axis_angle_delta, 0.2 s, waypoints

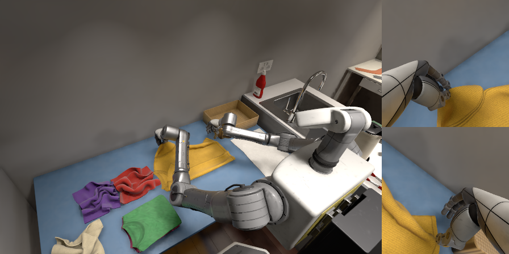R 736 -162 67, 3 0 -100, 100 0 3, 43, tips 14 21 134, 25 81 135, 7 81 135, -12 81 131. L 798 166 90, 8 0 -100, -100 0 -8, 0, tips 20 -55 129, 27 -63 136, 6 -58 134, -11 -55 131. Base. Camera -95 582 1081, 62 -43 -66, -53 -85 5

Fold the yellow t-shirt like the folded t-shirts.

right position: 0.8 1.3 -2.0; rotation: 0.01 0.03 -1.00 2.3; gripper: 3.9; thumb: 0.1 0.6 0.0; index: 0.0 -0.1 0.0; middle: 0.0 -0.1 0.0; ring: 0.0 -0.3 0.0
left position: 0.0 0.1 -0.1; rotation: -0.13 -0.39 -0.91 0.2; thumb: 0.3 -2.7 -1.7; index: -0.6 2.6 -1.2; middle: 0.0 1.1 -0.5
base: 0.0 0.0 0.0
